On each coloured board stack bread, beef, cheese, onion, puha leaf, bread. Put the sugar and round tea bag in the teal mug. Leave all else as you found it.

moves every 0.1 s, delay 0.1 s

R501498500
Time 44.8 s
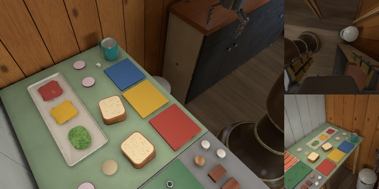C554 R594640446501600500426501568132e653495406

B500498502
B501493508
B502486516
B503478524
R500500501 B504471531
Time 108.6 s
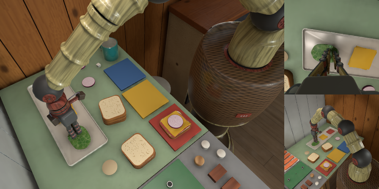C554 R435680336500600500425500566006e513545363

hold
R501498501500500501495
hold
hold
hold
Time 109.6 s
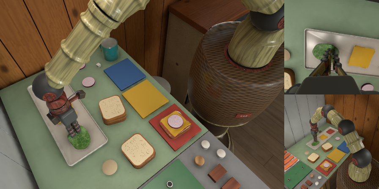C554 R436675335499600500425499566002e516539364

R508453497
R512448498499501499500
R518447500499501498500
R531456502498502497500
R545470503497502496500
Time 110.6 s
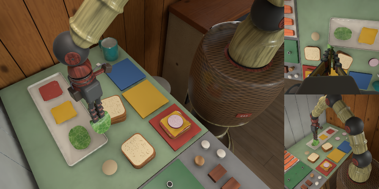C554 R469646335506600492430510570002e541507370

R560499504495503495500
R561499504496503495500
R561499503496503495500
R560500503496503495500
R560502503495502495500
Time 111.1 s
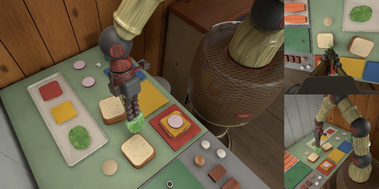C554 R500646337512598484434520573002e555498375

R559503503495502496500
R559506503496503495500e518491504
R557509503496503495500e515495502
R553511503496503496500e513498502
R546511503496502497500e512502502
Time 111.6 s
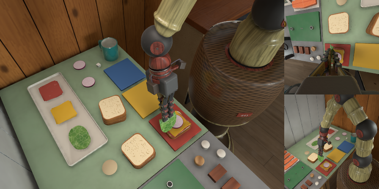C554 R529650338518596477440529574002e566494377

R536508503497501497500e508501501
R524505502498501498500
R515503502499501498500
R507501501
hold
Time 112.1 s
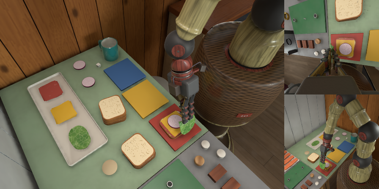C554 R543654339521594473443534574002e569495378

hold
hold
hold
hold
hold
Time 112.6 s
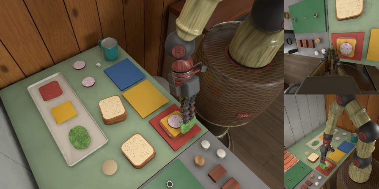C554 R543654338521594473443534574002e569495378

R500502502
R498507504
R494511510
R490513516
R488512518501500502500
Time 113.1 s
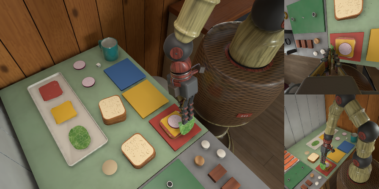C554 R541657341521594473443534574002e564498378

R489510517504500503500
R492508513506500505500
R495508509508500506500
R496508508508500507500
R496508507508500507500
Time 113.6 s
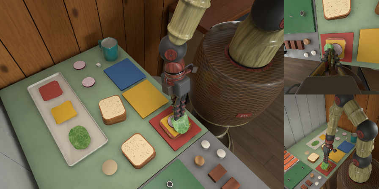C554 R536663347515597481441524577002e562499376

R497509507508501506500
R497510507509500506500
R497510506509500506500
R498510504508500506500
R499508502505500505500
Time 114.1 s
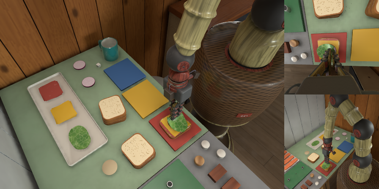C554 R534669350504600495439506579002e557500367

R500504502503500504528
R500499503
R500496504
R498496504
R498497504
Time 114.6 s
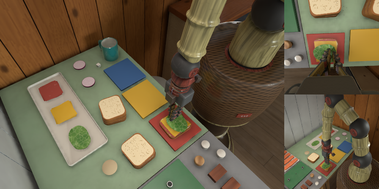C554 R533670351500600499439500579013e556500366

R499499503
R499499503
hold
hold
hold
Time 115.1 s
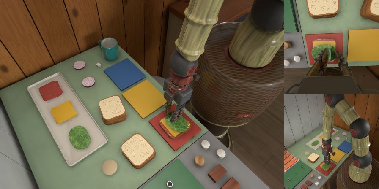C554 R532670352500600499439500579030e555500366

hold
R499494502
R498489504
R496481507
R493476508500500500497
R484476503499500499500
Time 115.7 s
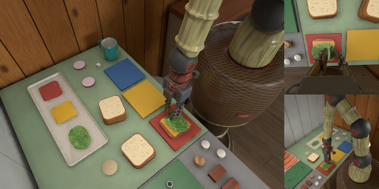C554 R531665354500600499439500579030e559495371

R475482496498499498500
R465491485496498496500
R457499477494498495500
R453503472493497494500
R452504471493497495500
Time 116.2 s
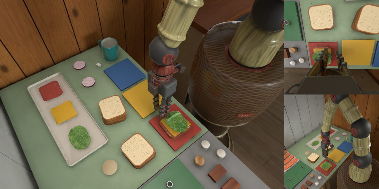C554 R515660347506600493437509577027e551499371

R454502472493497495500
R457502474493498496500
R464502478494498496500
R472501483495499497500
R481499489496499499500
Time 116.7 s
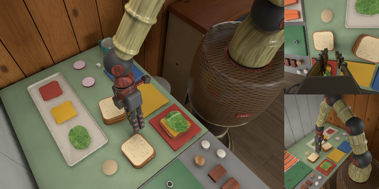C554 R492662333517597483435524573027e537510368

R490499494
R496499498499500500500
hold
hold
hold
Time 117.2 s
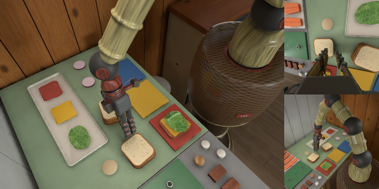C554 R488663331517597481435526572027e535511368

R501503499
R502508497
R504517495
R505524494500501500500
R504526496
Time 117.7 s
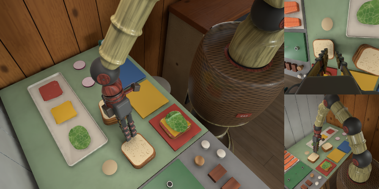C554 R489669329517597481436526572027e532516365

R502524498499501500479
R500517500
R502511502
R501504502500500501500
hold
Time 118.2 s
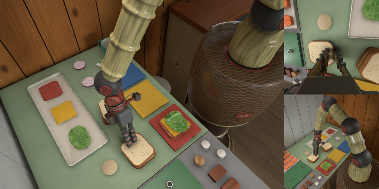C554 R490678328517596480436526572011e529522363

hold
hold
R500499501
hold
R501499501500500500497
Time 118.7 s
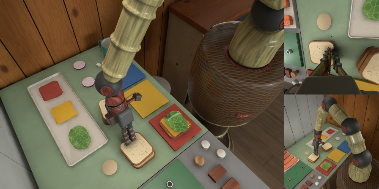C554 R490678328517597480436526572004e528522363

hold
hold
hold
hold
hold
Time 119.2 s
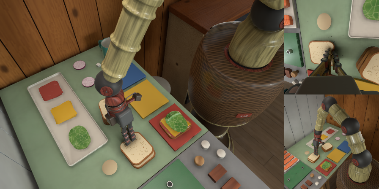C554 R490678328517596480436526572001e528522363

hold
hold
hold
R501495500
R503490498
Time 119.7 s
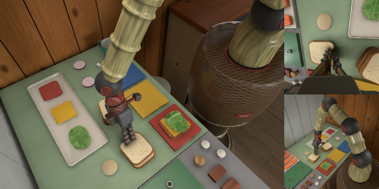C554 R490678328517596480436526572001e529522363

R505482496
R508474493
R510465491
R512460489
R513457489
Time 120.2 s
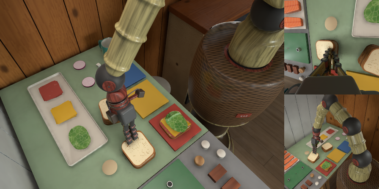C554 R493665324517597480436526573001e537512364

R516457491
R524463500
R535471510500501499500
R544478519499502499500
R547482524499502499500
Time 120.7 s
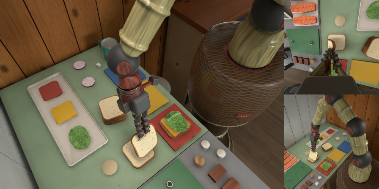C554 R507648325516597480437526573001e552498369

R548488526499502499500
R548492526500502499500
R547497525500502499500
R544499523
R537502519500501499500
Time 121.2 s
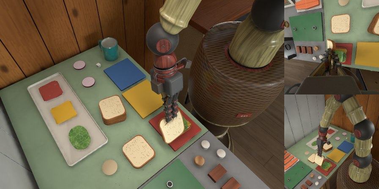C554 R531645338516596478440527575001e568489377

R529502515500501499500
R519502511
R512501507
R506500504
hold
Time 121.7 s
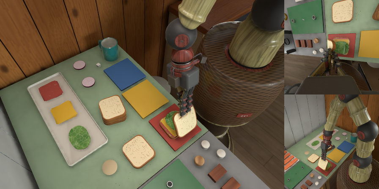C554 R540647342517596478441528576001e572488380

hold
hold
hold
hold
R501502501500501500500
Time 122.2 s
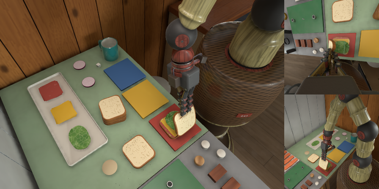C554 R540647342517596478441528576001e572488380

R500506502
R497511507
R493514512
R489515518
R487515520
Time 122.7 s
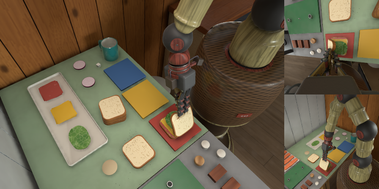C554 R537653346517596478442528576001e566492379

R487517520
R488520519
R489522516
R492524514
R494524510
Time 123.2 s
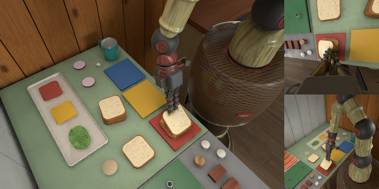C554 R531664354517596478442528576001e554500381

R495522508500500501520
R498516505
R500510503
R500503502
hold
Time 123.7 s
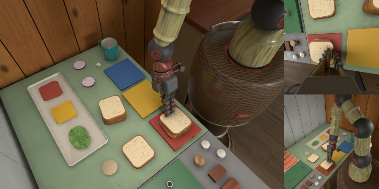C554 R529672356517596478441528576016e549506381

hold
hold
hold
hold
hold
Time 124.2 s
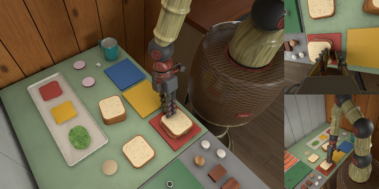C554 R529672357517596478441528576026e549506381

hold
R500496502
R499492504
R497484507
R495478508
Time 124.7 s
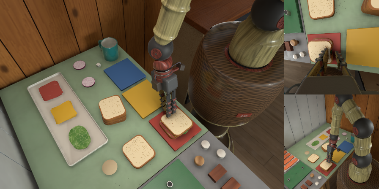C554 R528669358517596478441528576026e550504382

R491473507
R488475503
R479484492501499500500
R472496479
R466504469500498500500
